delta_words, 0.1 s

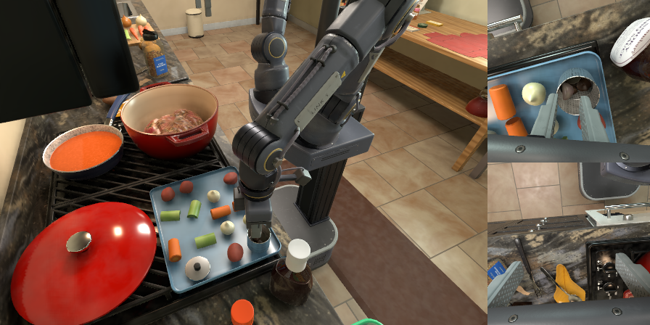R -149 273 1120, 0 100 0, 40 0 -92, 110. L 24 516 350, 0 100 0, 5 0 -100, 25. Base. Camera 575, 0 68 73, 100 0 0

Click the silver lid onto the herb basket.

R right 0 tipaway 0 L left 18 up 10 near 10 B500500500
